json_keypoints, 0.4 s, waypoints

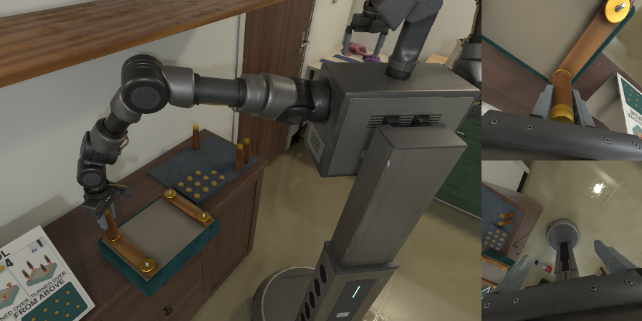R 381 -69 581, 0 0 -100, 0 -100 0, 110. L 30 800 174, 0 0 -100, -93 37 0, 32. Base. Camera -652 525 970, 76 -14 -64, -14 -99 6
{"right": {"points": [380.9, -68.9, 700.8, 380.9, -4.0, 580.8, 380.8, -134.0, 580.9]}, "left": {"points": [29.3, 800.6, 294.3, 5.6, 810.1, 174.2, 53.9, 790.9, 174.4]}, "base": [0.0, 0.0, 0.000]}

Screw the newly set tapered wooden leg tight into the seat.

{"right": {"points": [380.7, -69.6, 701.0, 380.6, -4.6, 581.1, 380.5, -134.6, 581.0]}, "left": {"points": [30.0, 799.1, 295.3, 19.7, 818.1, 175.4, 39.1, 780.2, 175.3]}}
